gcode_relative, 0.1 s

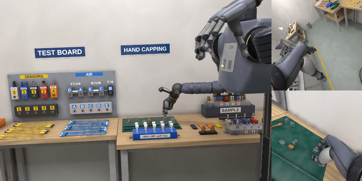R 284 -639 61, 24 3 -97, 11 -99 -1, 11, tips 14 28 124, 15 66 126, 6 43 74, -10 40 66, -21 39 59. L 291 365 485, 0 0 -100, -100 0 0, 96, tips 15 12 123, 21 -106 124, 4 -106 125, -13 -107 122, -28 -104 102. Base. Camera 539 986 505, -4 -99 -17, -100 4 -4

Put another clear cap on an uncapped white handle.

T1 G91 G1 X-2.2 Y-8.0 Z-3.6 A0.0 B-0.3 C0.3 S11.7
